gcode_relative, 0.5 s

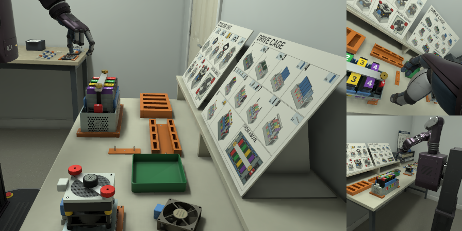R 401 -185 285, 1 0 -100, 94 -35 1, 50, tips 13 8 105, 20 71 105, 5 71 105, -8 34 55, -18 33 50. Base. Camera 585 -1165 458, 12 92 -37, 99 -11 6

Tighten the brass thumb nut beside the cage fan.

G91 G1 X-3.6 Y0.1 Z4.6 A0.0 B-0.1 C1.4 S50.5
